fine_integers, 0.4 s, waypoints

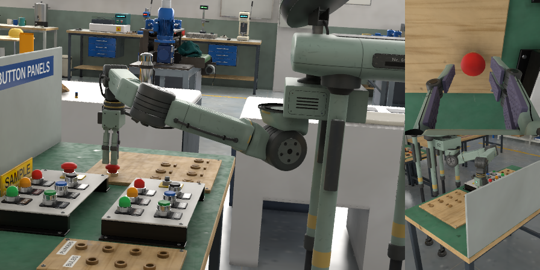R 726 -188 62, 0 -1 -100, 0 100 -1, 56. Base. Camera 253 1642 532, 11 -97 -20, -99 -12 6
72607,-18822,6240,0,31389,-89,5613,0,0,0

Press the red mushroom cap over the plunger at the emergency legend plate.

72565,-18725,3530,1,31397,-87,5613,-3,-3,1
